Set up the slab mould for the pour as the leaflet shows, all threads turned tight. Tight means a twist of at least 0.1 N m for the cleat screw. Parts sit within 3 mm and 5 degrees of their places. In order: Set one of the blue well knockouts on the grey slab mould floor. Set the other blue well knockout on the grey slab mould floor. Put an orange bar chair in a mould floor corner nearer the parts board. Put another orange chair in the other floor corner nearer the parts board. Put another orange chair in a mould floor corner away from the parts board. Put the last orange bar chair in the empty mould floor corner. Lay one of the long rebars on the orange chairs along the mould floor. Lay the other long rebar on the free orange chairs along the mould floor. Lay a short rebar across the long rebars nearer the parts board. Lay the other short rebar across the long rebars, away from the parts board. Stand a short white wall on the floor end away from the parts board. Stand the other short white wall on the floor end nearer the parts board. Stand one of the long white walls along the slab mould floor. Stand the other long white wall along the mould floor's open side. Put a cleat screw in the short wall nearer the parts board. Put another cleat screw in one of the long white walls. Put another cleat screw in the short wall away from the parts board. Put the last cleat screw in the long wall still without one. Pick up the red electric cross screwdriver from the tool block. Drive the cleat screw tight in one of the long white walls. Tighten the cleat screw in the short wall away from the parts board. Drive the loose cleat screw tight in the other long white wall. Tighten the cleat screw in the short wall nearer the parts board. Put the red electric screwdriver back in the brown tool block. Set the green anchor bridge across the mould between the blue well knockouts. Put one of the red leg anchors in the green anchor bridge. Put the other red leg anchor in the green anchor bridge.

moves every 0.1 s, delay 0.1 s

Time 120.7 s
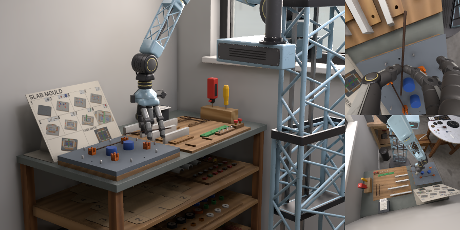C513 R471647801501600500553500415000t500487675i530595676m500510677r470594676e524485844

R480499447500485500500e470508473
R481499447500484500500e471509473
R483503450500486500500e472512473
R484507455500488500500e473514473
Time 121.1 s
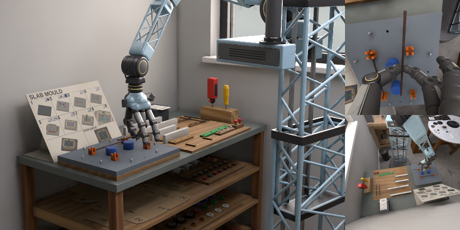C513 R463647779501600501571500429000t500487675i530595676m500510677r470594676e512488834

R487512465500493501500e479518480
R492515476499496501500e484518485
R497512490e491510491
R499504498e497504497
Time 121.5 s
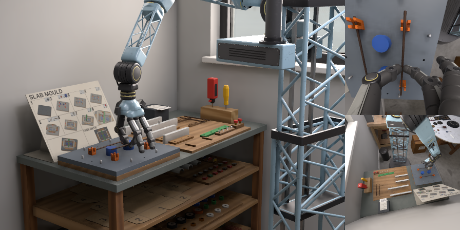C513 R457652763500600501579500438000t500487675i530595676m500510677r470594676e502496824

Re500500500
R501499500500500500500
hold
R501501498
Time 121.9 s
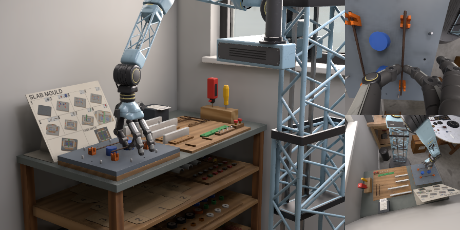C513 R457653763500600501579500438000t500487675i530595676m500510677r470594676e502495824

R502501498
R502502498
R501502499
R500506500
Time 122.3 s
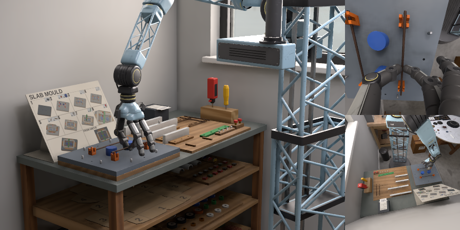C513 R457653763500600501579500438000t500487675i530595676m500510677r470594676e501496823

R500508501e498510500
R500510501e498511500
R500509501e497509498
R500506500e497506497
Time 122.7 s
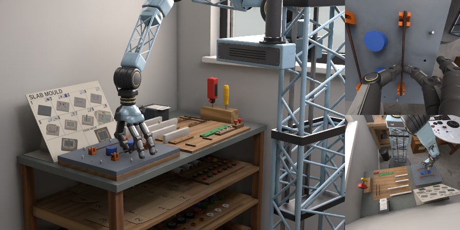C513 R457656763500600501579500438000t500487675i530595676m500510677r470594676e501499823

Re499503499
R501501500
hold
hold
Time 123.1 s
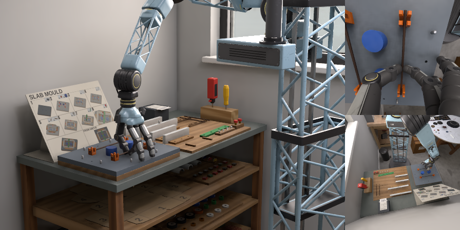C513 R457658763500600501579500438000t500487675i530595676m500510677r470594676e500500823

hold
hold
Rt500511496m500483493
Rt500503499m500495498
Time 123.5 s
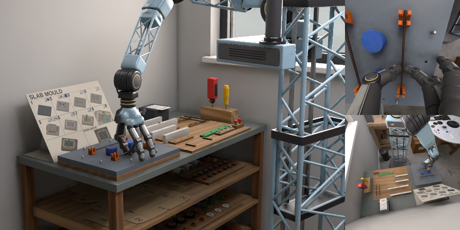C513 R457658763500600501579500438000t500487675i530595676m500510677r470594676e500500823

Rt500499500m500500499
Rm500500499
Rt500499500m500500499
Rt500499500m500501500
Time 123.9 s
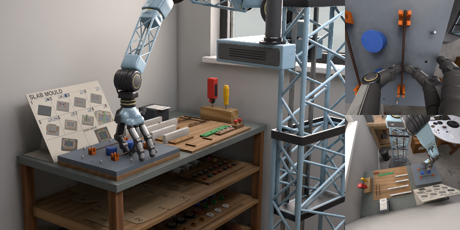C513 R457658763500600501579500438004t500485675i530595676m500512677r470594676e500500823

Rt500496500i500504498m500504500r500504498
hold
Rt500496500
Rm500501500
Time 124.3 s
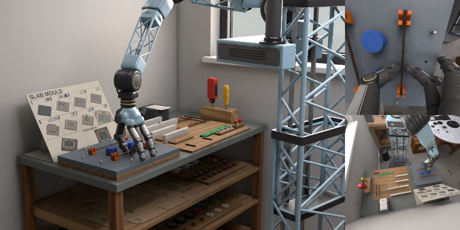C513 R457658763500600501579500438009t500483675i530598674m500515677r470597674e500500823

hold
hold
R501487502
R502475506501502500500t500499501i500526483m500501501r500527483
R508474519501506500500t500500501m500499500e516476514
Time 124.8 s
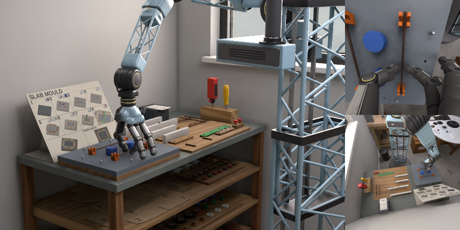C513 R458653764500600501578501438012t500481675i530604671m500516677r470604671e502495824

R516483533500510500500t500505498i500516490m500491497r500516490e522481522
R521492545500513500500t500501500i500507494m500499500r500506494e527486528
R523497550500514500500m500503501e528488528
R524500551501514500500m500505502r500503497e528491527
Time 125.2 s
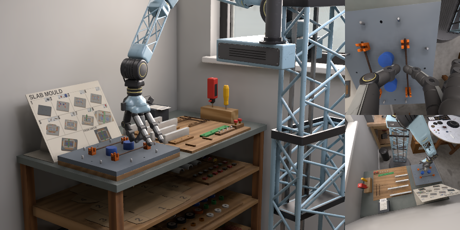C513 R464649777500600502569501427007t500482675i530622659m500512677r470621660e509490831

R523500552501515500500r500503497e529491526
R524501551501515500500r500503497e529493525
R524500552501515500500r500503497
R524500551500514500500r500503497
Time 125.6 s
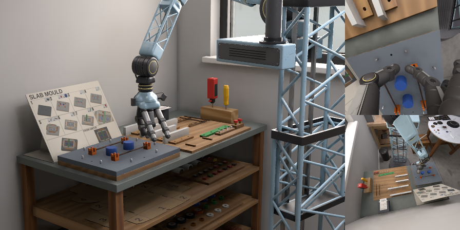C513 R474649798500600503552502414011t500481675i530624657m500516678r470619662e521486842

R524500551500514500500r500503497e532493522
R524500551501515500500r500506494e532495521
R523500552501515500500e531495519
R523500552501515500500e531495518
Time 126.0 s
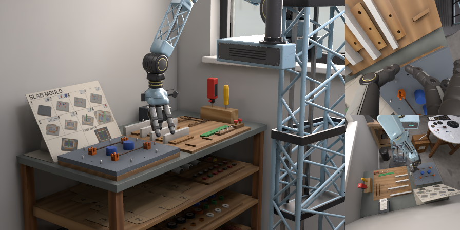C513 R484649819501600503533503406011t500481675i530624657m500516678r470618663e534483851

R524500552501515500500e532496517
R524500551501515500500e532497516
R524500551501515500500e531498515
R524500551501515500500e531498514
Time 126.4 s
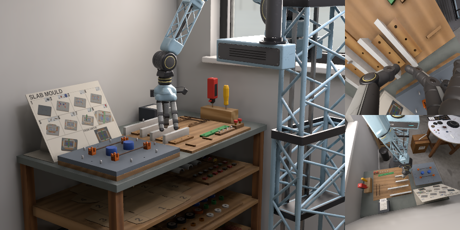C513 R493649840501600504512504401011t500481675i530624657m500516678r470619662e548481858

R524500551501514500500e530500513
R524500551501514500500e531501513
R524499551501515500500e531502512
R524500551501515500500e530504511
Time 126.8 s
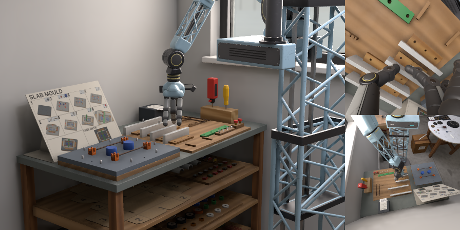C513 R503649861502600504491505401011t500481675i530624657m500516678r470619662e561481864

R524500551501515500500e529505510
R524500552501515500500e528506510
R524500551501515500500e527507509
R523499551501514500500e526508508
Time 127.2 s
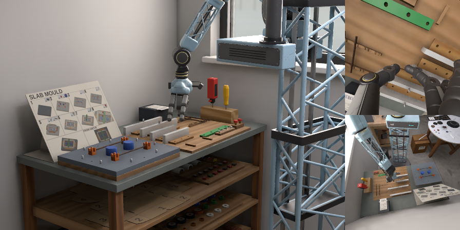C513 R513649882503600505470505405011t500481675i530624657m500516678r470619662e573483868

R524500551502514500500e525508507
R524500551502515501500e524510507
R524501550501515501500e523513507
R522504548501513500500e519515506
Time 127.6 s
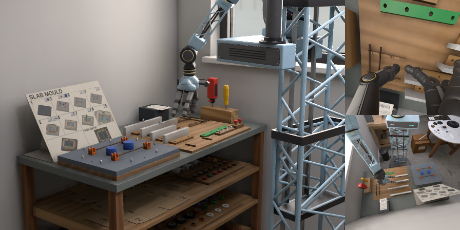C513 R523649903504600505450506413011t500481675i530625657m500516678r470619662e584487872

R519509543501510500500e514519506
R514514532501507500500e509522506
R510517521
R505512510
